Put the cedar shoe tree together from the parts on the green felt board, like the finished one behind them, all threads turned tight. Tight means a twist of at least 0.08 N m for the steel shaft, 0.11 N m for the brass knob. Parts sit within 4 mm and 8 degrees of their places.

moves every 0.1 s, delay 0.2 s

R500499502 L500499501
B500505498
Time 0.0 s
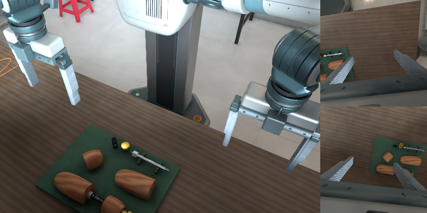C547 R431625377500600500588500452128e377570442 L552629332500600500588500452128e615575388

B498516493
R501499500 L501499501 B497531487
B496543483
B496550480
B496552479
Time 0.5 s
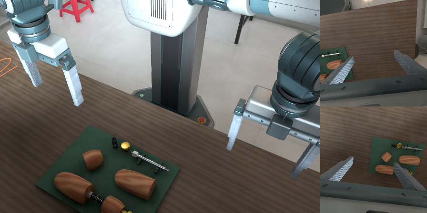C547 R437625375500600500586500449128e385570441 L556628326500600500586500449128e621575380

B496547481
B497537485
B498523490
B499509495
hold
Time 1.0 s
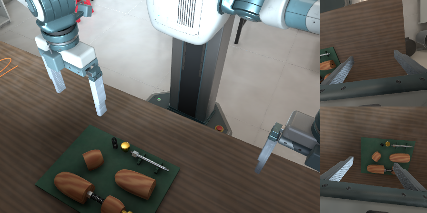C547 R450625369500600501583501444128e401570439 L566629313500600500583501444128e633575363

hold
hold
hold
hold
hold
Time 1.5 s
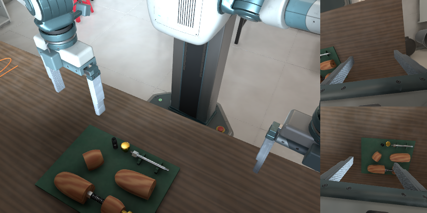C547 R449625370500600500583500444128e401570439 L565629313500600500583500444128e633575363

hold
R500500501500501500500 L498499502
R504503498500505500500 L495501504500498501500
R510508492500511500500 L489504508501496503500
R519515484499521500500 L478509514501492505500
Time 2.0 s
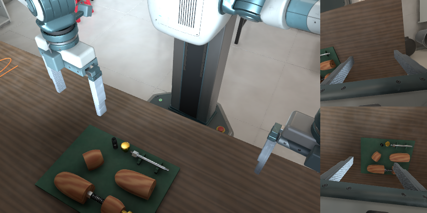C547 R450625370500600501581500442128e402570439 L564629314500600500583500444128e633575363

R528523475499532501500 L467515520502489507500
R537531467499542501500 L456520526503486509500
R543536462498549501460 L449522530505483511460e491503493
R545540461498552501460 L447523532506480512460e491503493
R546542462498553500462 L448522532508478512460e491503493
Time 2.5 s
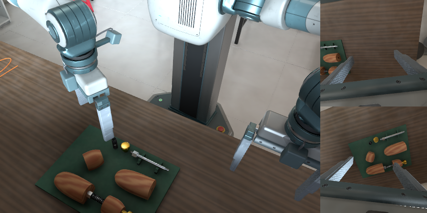C547 R463636357499600500543501410107e415574428 L550636322489599503591511460123e632577361

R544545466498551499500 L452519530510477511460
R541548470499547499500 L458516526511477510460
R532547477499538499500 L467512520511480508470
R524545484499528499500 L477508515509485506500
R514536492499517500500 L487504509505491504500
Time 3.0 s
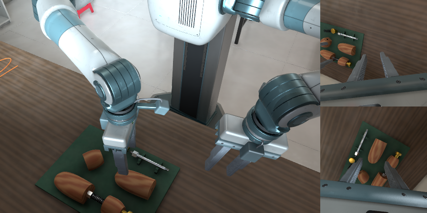C547 R481657342499600501471501404069e437585415 L530645334472596510596528495023e628578358

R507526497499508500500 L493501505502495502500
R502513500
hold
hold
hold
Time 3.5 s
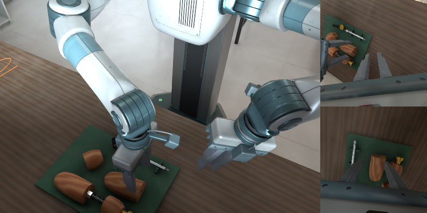C547 R485668340499600500456500410069e441592413 L526646336468594512595532505023e627579358

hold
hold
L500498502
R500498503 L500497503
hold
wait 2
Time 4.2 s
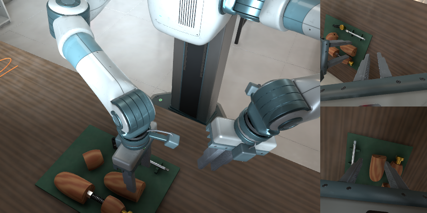C547 R485668340499600500457500410069e441592413 L527646336468594512595532505023e628579358

hold
R497497500
R494495498
R491495496
R489497494
R490500494
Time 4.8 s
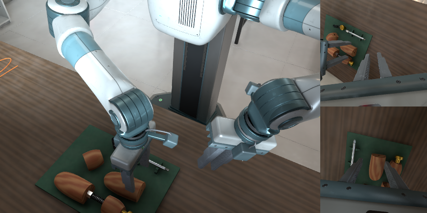C547 R483667339499600500457500410069e441591413 L527646336468594512595532505023e628579358

R492502495
R495502498
hold
R499499501499500499500
hold
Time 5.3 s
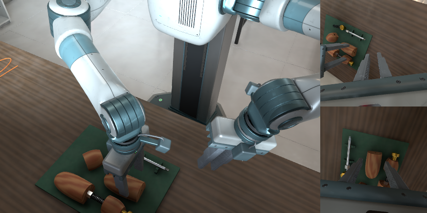C547 R480668337499600500457500410069e441592413 L527646336468594512595532505023e628579358

hold
R500501502
R500504502
R500509502
R500514501
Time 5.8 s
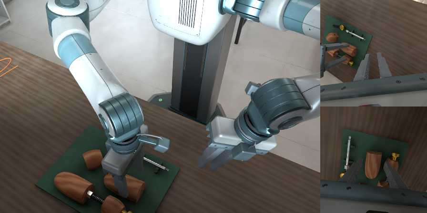C547 R480668337500600500457500410069e440593413 L527646336468594512595532505023e628579358

R500518501
R500521501500499501500
R500521501
R499518501
R499513502500500500500
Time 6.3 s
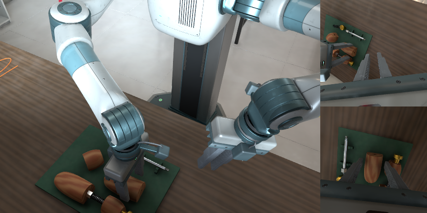C547 R480676337500600500457500410069e442598412 L527646336468594512595532505023e628579358

R500508502
R500504502
hold
hold
hold
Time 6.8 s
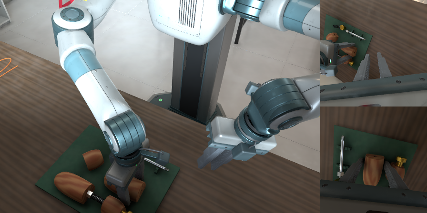C547 R480681337500600500457500410069e442600412 L527646336468594512595532505023e628579358

R499498501500500500460
R500498501500500500460
R500499501500500500460
R500499502500500500490
R500498502500500500490
R500494502499500500490
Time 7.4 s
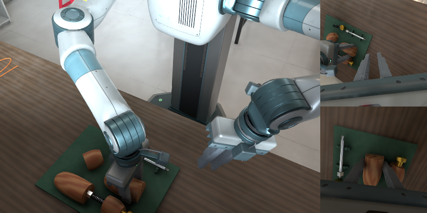C547 R480681337500600500457500410057e442600412 L527646336468594512595532505023e628579358

R499488501
R499477501
R497468502499500499500 L498500502501499501500
R493463504496501497500 L495501505503496501500
R486463507491502494500 L490503507505493502500
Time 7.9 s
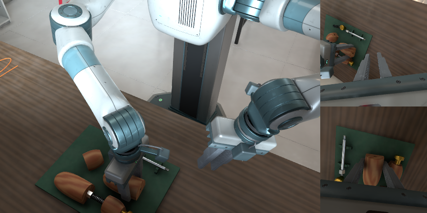C547 R480674337500600499457499410057e441596413 L526646336468594512595532505023e628579358

R478468509486503490500 L484505511508489503500
R471473511481503487500 L478508514510485504500
R466477514478503485500 L475509516513482504500e493503495
R464479515477503483500 L474510517514481505500e490503494
R464479516477503482500 L474510517515481505500
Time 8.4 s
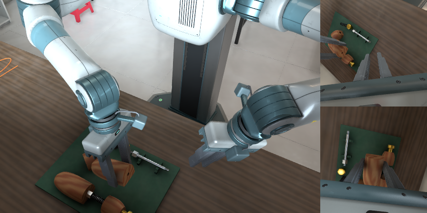C547 R470661340513596476453485413057e413590426 L519649341461590518590534526023e626581357

R464479515476504482500 L474510517515481504500
R464478515476504482500e441527567 L474510517516482504500e493505494
R463478516476503482500 L473510517517482503500e488507492
R462476517477502482500 L474510517517482503500e487508492
R462477517477502481500 L474510517517483503500e486508492
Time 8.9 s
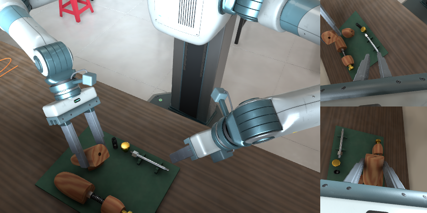C547 R454652346534575443442469425057e383600455 L508654348450582526576528558023e622582354

R462475517476502481500 L474509517518483503500e486509492
R462476518476502481500 L474510517518484502500
R463476517478502483500 L475514515517485502500
R467479516480502484500 L478519514516487501500
R474483512485501488500 L483524511513490501500
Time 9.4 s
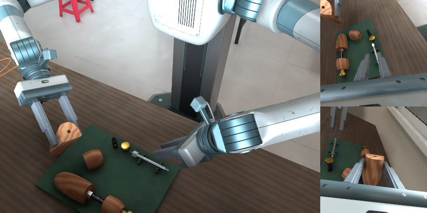C547 R437642354548539421430463439057e371616485 L496659355440573533558511581023e616586351

R481488509489501491500 L489528508509493501500
R490492505 L494526505
R496496503497500498500 L498521503
L500512501500499500500
R501499501499500500500
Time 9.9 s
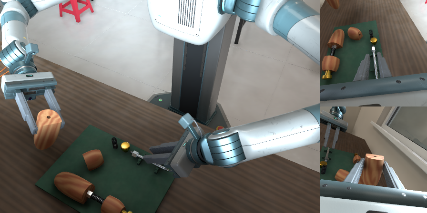C547 R429637357551520416425463446057e371627496 L491671358436568536549500587023e612593349

hold
L500499501500500500500
hold
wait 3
R501499501
R502499501
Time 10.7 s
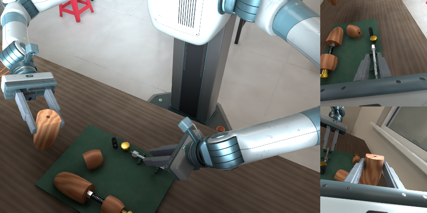C547 R429637357551519416425462446057e371628496 L491672358436568536549500587023e612594348

hold
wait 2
L500502501
L500506501
L500511502
L500514502
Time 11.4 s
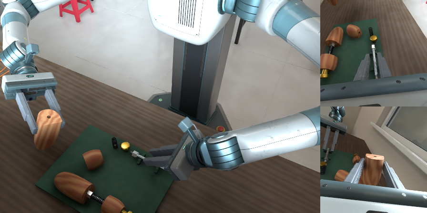C547 R429637357551519416425462446057e371627496 L491673358436568536549500587023e612595348

L500513502
L500510501
L500506501
hold
hold
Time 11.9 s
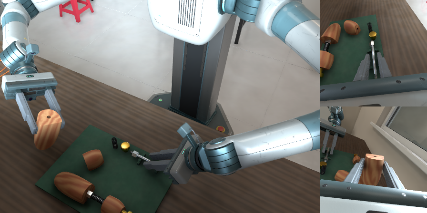C547 R429637357551519416425462446057e371627496 L491679358436568536549500587023e611598348

hold
L501499501500500500477
hold
hold
hold
L500498501
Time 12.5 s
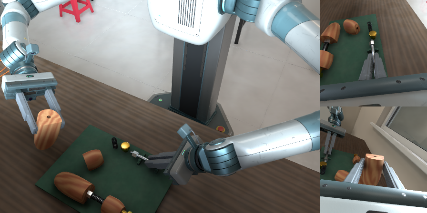C547 R429637357551519416425462446057e371627496 L491679358436568536549500587008e611598348

L500494501e498495498
L500487501
L498476502498500499500
L495466502497499497500
L488456502493499494500
L481451503489499490500
L472448503484498485500e452431496
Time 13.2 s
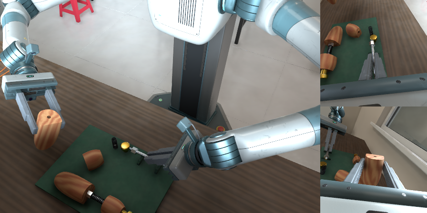C547 R429637357551519416425462446057e371627496 L490670358437570534548501588008e610589348

L466447504480497482500
L462447504478497480500
L462446503477497479500
R501498501 L462446503477497478500
L462445503477497478500e408427541
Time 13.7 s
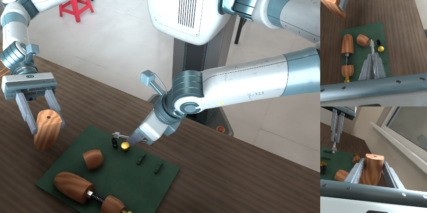C547 R429637357551519416425462446057e371627496 L476648359456589511548513587008e582554350

L462445504478497478500e409437549
L462445504478497478500e410449555
L460447504479498478500e409464558
L458451504479498478500
L458462504482498479500
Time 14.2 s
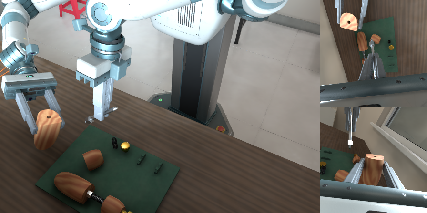C547 R429637357551519416425462446057e371627496 L459624360489597477551526582008e543527372

L460474504484498482500
L468489502488499487500
L476499501492500492500
L486505500496500496500
L493507500
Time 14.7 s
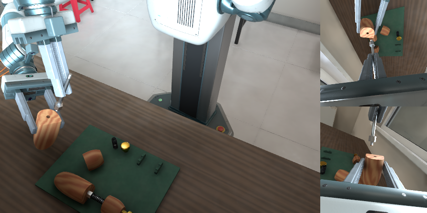C547 R429637357551519416425463446057e371627495 L441611362516588454556530577008e512528392

hold
hold
hold
hold
L502499500
L503499499
